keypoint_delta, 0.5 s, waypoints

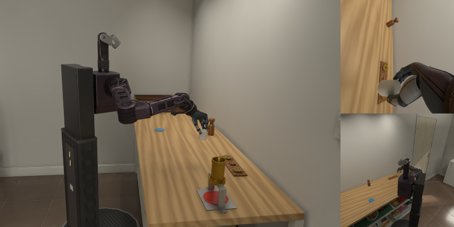R 177 428 1345, 37 89 -28, 61 0 79, 32, tips 12 16 105, 20 61 106, 5 60 105, -8 34 52, -18 33 47. Base. Camera 627, 1 25 97, 100 -4 0

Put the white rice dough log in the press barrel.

R540466314463498493466498445t500503499i500499499m500499500r500500500l500500500 B500500500
